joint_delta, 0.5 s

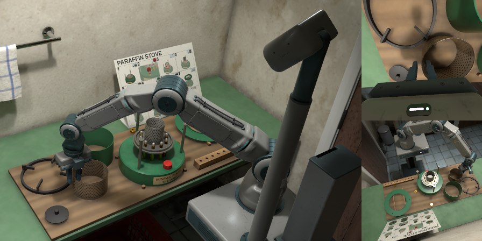R joints -46 57 -1 71 1 52 44, 505 457 90, 0 0 -100, 3 -100 0, 22. Torso joints 575. Base. Camera -630 977 1253, 62 -53 -58, -58 -81 12

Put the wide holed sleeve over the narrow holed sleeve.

R501506500502500493499500 B500500500
